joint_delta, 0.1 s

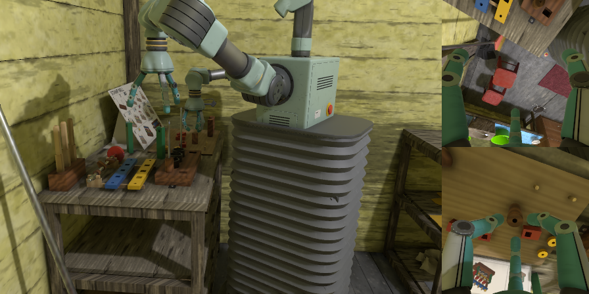R joints 91 26 -100 75 -117 98 92, 590 -164 845, 0 0 -100, -28 96 0, 42, tips 0 -29 146, 25 14 146, -25 15 146. L joints 7 116 13 127 -93 109 -87, 288 392 1069, 0 0 -100, 0 -100 0, 142, tips 0 82 147, 71 -41 147, -71 -41 147. Torso joints 300. Base. Camera -449 1154 1253, 54 -80 -29, -82 -56 3

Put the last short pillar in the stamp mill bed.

R475502504496494476507501t500500500i499500500m500500500 L499500500500500500500500 B500500500
